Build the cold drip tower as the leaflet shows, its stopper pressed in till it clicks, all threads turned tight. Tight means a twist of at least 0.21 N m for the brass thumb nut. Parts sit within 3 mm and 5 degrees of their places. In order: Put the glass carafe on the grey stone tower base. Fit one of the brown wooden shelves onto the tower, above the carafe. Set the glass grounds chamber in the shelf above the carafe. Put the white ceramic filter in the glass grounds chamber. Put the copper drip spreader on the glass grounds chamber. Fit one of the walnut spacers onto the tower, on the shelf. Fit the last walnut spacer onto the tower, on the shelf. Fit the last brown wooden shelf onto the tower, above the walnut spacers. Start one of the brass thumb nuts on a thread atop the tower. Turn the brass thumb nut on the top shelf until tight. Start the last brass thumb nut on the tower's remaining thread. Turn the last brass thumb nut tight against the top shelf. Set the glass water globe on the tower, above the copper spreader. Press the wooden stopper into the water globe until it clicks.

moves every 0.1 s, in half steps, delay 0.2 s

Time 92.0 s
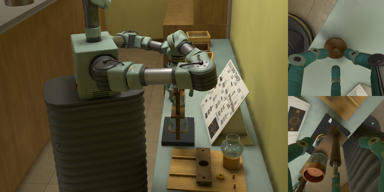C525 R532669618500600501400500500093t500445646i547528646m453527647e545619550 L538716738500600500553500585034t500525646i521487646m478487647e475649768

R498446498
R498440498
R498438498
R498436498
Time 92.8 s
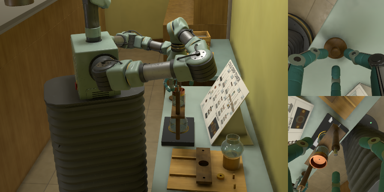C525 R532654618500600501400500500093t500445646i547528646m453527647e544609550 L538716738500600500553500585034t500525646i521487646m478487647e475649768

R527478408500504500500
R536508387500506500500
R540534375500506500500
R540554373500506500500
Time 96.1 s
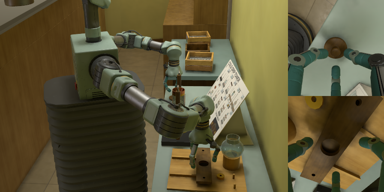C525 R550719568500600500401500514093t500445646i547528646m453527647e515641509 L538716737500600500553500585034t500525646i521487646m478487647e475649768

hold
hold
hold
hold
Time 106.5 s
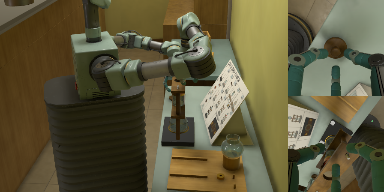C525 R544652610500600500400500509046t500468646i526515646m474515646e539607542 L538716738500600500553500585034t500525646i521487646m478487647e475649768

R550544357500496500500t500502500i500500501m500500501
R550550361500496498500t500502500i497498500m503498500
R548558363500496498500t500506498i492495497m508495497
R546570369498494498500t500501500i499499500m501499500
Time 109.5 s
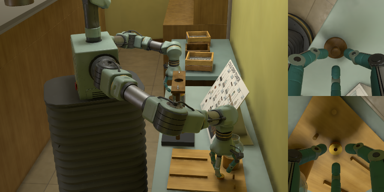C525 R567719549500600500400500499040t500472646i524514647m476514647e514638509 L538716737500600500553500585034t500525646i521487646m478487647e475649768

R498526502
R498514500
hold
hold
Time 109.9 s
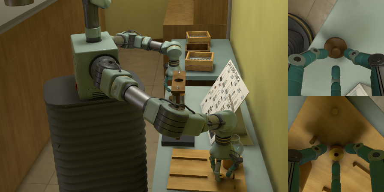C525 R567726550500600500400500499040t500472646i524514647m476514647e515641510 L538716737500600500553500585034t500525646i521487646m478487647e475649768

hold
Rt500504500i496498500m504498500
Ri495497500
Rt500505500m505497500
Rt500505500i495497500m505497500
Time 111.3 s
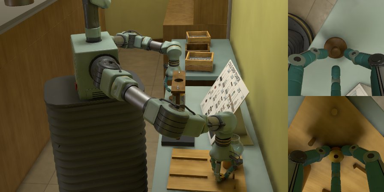C525 R567726550500600500400500499023t500480646i517510646m483509646e515641510 L538716737500600500553500585034t500525646i521487646m478487647e475649768

R498424504
R496396508
R494372518
R492358528498500500500e504448498
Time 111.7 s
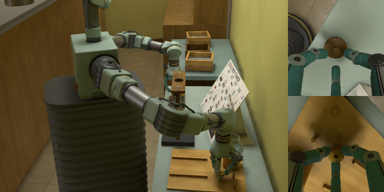C525 R567721550500600500400500499023t500480646i517510646m483509646e514639509 L538716737500600500553500585034t500525646i521487646m478487647e475649768

R487354544e512448506
R483358556e522448516
R481370568500498500500e528450522
R481386570500496500500e534454529
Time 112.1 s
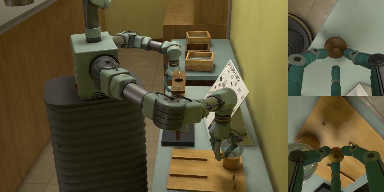C525 R566701554501600500400501499023t500480646i517510646m483509646e513632508 L538716737500600500553500585034t500525646i521487646m478487647e475649768

R481410562500486500500e532466526
R483432552500476500500e528472524
R485450544500464502500m516493492
R487460540500456502500
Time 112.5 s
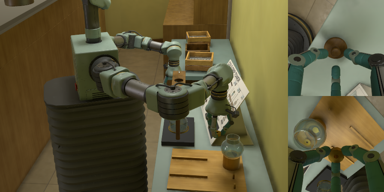C525 R564683564501600500400501497023t500480646i517510646m483509646e517625511 L538716737500600500553500585034t500525646i521487646m478487647e475650768

R489462538500450500500
R489464538500448500500
R487466540500448500500
R487468542500448500500
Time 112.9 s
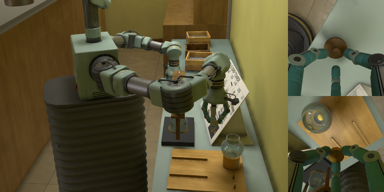C525 R562676570500600500403500476023t500480646i517510646m483510646e520621514 L538716737500600500553500585034t500525646i521487646m478487647e475650768

R487468542502446500500
R487470542502446500500
R487470544500446500500
R485472544500448500500
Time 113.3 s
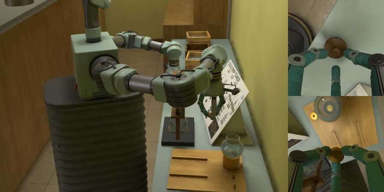C525 R561671577500600500414500450023t500480646i517510646m483510646e523618517 L538716737500600500553500585034t500525646i521487646m478487647e475650768

R485474544500448500500
R485474544500448500500
R487474546500448500500
R487476546500448500500
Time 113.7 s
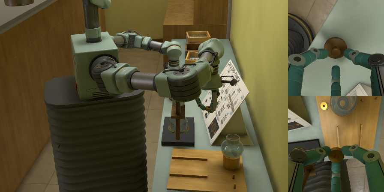C525 R559667583500600500431500427023t500480646i517510646m483510646e526614521 L538716738500600500553500585034t500525646i521487646m478487647e475650768

R487478546500448500500
R487478546502448500500
R485478546502446500500
R485478546502446500500
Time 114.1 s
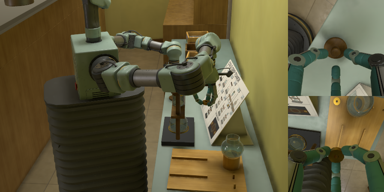C525 R557664591500600500454500411023t500480646i517510646m483510646e530611526 L538716738500600500553500585034t500525646i521487646m478487647e475650768

R485480546500448500500
R485480548500448500500
R485482548500448500500
R485482548500448500500
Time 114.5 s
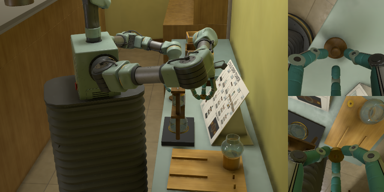C525 R555661598500600501482501402023t500480646i517510646m483510646e533608531 L538716738500600500553500585034t500525646i521487646m478487647e475650768

R487484548500448500500
R485484548502448500500
R485484548502446500500
R485484546502446500500
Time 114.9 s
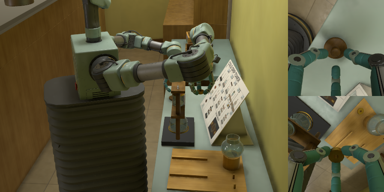C525 R553658605500600500509500400023t500480646i517510646m483510646e536605537 L538716738500600500553500585034t500525646i521487646m478487647e475650768

R485484546500446500500
R485486548500448498500
R485486548500448498500
R485486548502448500500
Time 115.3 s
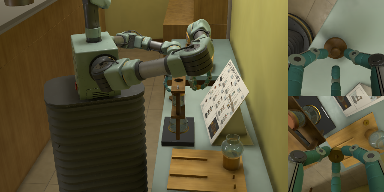C525 R551656613499600501537501407023t500480646i517510646m483510646e539602543 L538716738500600500553500585034t500525646i521487646m478487647e475650768

R485484548500448500500
R487486548500448500500
R485486548500448500500
R485486548500446500500
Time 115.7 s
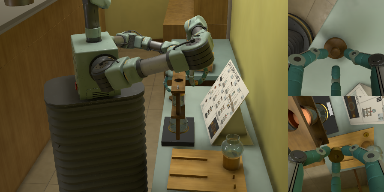C525 R550655621500600501562501421023t500480646i517510646m483510646e541599550 L538716738500600500553500585034t500525646i521487646m478487647e475650768

R485486546502446500500
R485486546502448500500
R485488546502448500500
R485488548500448500500
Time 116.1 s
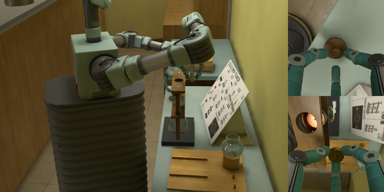C525 R547652629500600500584501445023t500480646i517510646m483510646e542596560 L538716738500600500553500585034t500525646i521487646m478487647e475650768

R485488548500448500500
R485488548500446500500
R487488548502448500500
R485488546502448500500
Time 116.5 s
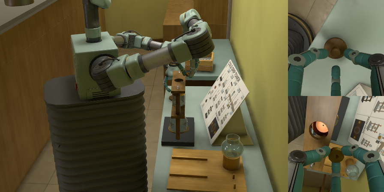C525 R546651636499600500594501467023t500480646i517510646m483510646e543594565 L538716738500600500553500585034t500525646i521487646m478487647e475650768

R485488546502448498500
R485488546500448498500i483491491m515493493
R485490548500454498500
R485490554500464500500
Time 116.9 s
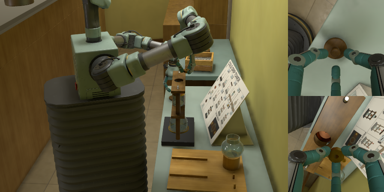C525 R544650644499600501600501495023t500480646i517510646m483510646e543592573 L538716738500600500553500585034t500525646i521487646m478487647e475649768

R479492576
R475496596
R473506594
R477518576500498500500
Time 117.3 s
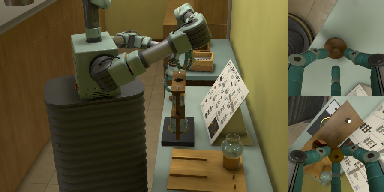C525 R542648652500600500599500516023t500481646i517510646m483510646e543591582 L538716738500600500553500585034t500525646i521487646m478487647e475649768

R485516546
hold
hold
R498500498
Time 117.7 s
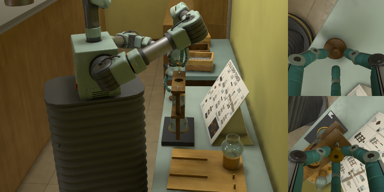C525 R538650666499600500598501518023t500481646i517510646m483510646e542591595 L538716738500600500553500585034t500525646i521487646m478487647e475649768

hold
hold
hold
hold
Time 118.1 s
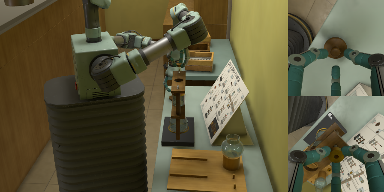C525 R538651666499600500598501518023t500481646i517510646m483510646e542592596 L538716738500600500553500585034t500525646i521487646m478487647e475649768

hold
R496498494
hold
hold
hold
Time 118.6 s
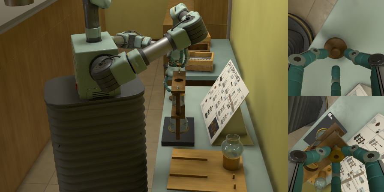C525 R538651666499600500598501518023t500481646i517510646m483510646e543592596 L538716738500600500553500585034t500525646i521487646m478487647e475649768

hold
R500506496
R500514496
R500520496
R498522496
hold
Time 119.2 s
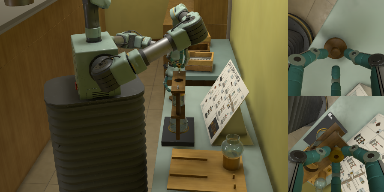C525 R538652666499600500598501518023t500481646i517510646m483510646e543593596 L538716738500600500553500585034t500525646i521487646m478487647e475649768

hold
hold
hold
hold
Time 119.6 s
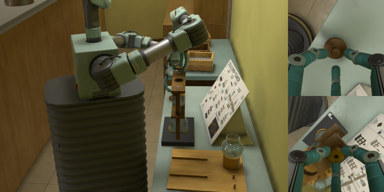C525 R538655666499600500598501518023t500481646i517510646m483510646e544594596 L538716738500600500553500585034t500525646i521487646m478487647e475649768

R498502498
R498506498
R498510498
R498510498500506500500
R498508496500542500500
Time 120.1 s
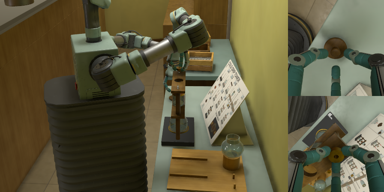C525 R538656666499600500598501518023t500481646i517510646m483510646e544595596 L538716738500600500553500585034t500525646i521487646m478487647e475649768

R498504496500584500500
R498500496500620500500
R498498496500636500500
R498498498500642500500e508522502
